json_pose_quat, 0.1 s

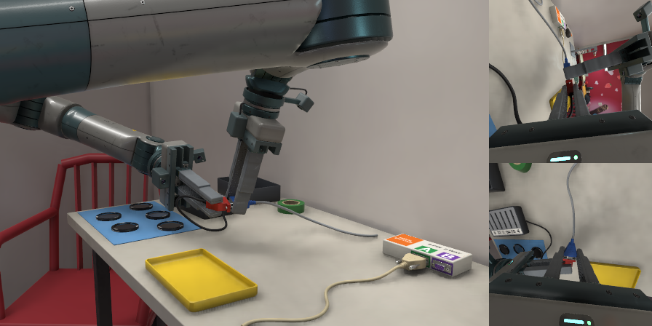R 615 -110 864, -8 28 -96, -36 -91 -23, 31. L 578 -92 861, -9 -97 -21, -5 -21 98, 15. Camera 75 -759 1082, 64 75 -17, 76 -65 0
{"right": {"position": [0.615, -0.110, 0.864], "rotation": [0.132, -0.974, 0.174, 0.066], "gripper": 0.031}, "left": {"position": [0.578, -0.092, 0.861], "rotation": [0.627, 0.777, -0.048, -0.022], "gripper": 0.015}}

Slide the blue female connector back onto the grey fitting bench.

{"right": {"position": [0.616, -0.111, 0.864], "rotation": [0.130, -0.974, 0.175, 0.061], "gripper": 0.000}, "left": {"position": [0.578, -0.093, 0.861], "gripper": 0.041}}
